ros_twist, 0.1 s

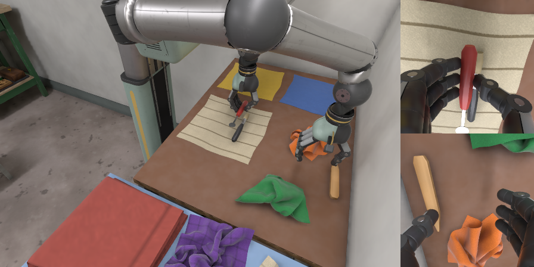R 605 -141 879, -1 -1 -100, -100 -7 1, 77, tips 0 -48 145, 23 47 146, 0 46 147, -23 46 147. L 317 12 862, 1 0 -100, 100 1 1, 14, tips 0 16 145, 23 -16 146, 0 -16 146, -23 -16 146. Base. Camera 510 -705 1429, -34 63 -70, 89 45 -2

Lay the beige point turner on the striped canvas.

right_twist: {linear: {x: 0.119, y: 0.003, z: -0.078}, angular: {x: 0.00, y: 0.00, z: 0.00}}
right_gripper: {position: 0.078}
right_thumb: {thumb_x: 0.000, thumb_y: 0.000, thumb_z: 0.000}
right_index: {index_x: 0.000, index_y: 0.000, index_z: 0.000}
right_middle: {middle_x: 0.000, middle_y: 0.000, middle_z: 0.000}
right_ring: {ring_x: 0.000, ring_y: 0.000, ring_z: 0.000}
left_twist: {linear: {x: -0.047, y: -0.073, z: -0.038}, angular: {x: 0.00, y: 0.00, z: 0.00}}
left_gripper: {position: 0.000}
left_thumb: {thumb_x: 0.000, thumb_y: 0.000, thumb_z: 0.000}
left_index: {index_x: 0.000, index_y: 0.000, index_z: 0.000}
left_middle: {middle_x: 0.000, middle_y: 0.000, middle_z: 0.000}
left_ring: {ring_x: 0.000, ring_y: 0.000, ring_z: 0.000}
cmd_vel: {linear: {x: 0.000, y: 0.000}, angular: {z: 0.00}}
